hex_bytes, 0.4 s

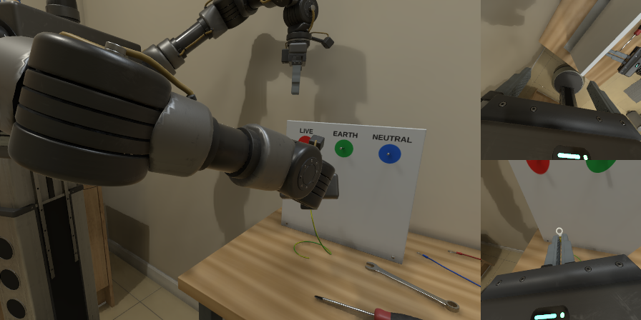R 169 209 578, 30 40 87, 96 -12 -27, 5. L 163 -29 789, 0 100 0, -21 0 -98, 110. Base. Camera 375, 0 23 97, 100 -2 0

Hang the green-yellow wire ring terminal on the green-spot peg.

9A493F79D636B078CBFFF800800800800800800000800800800
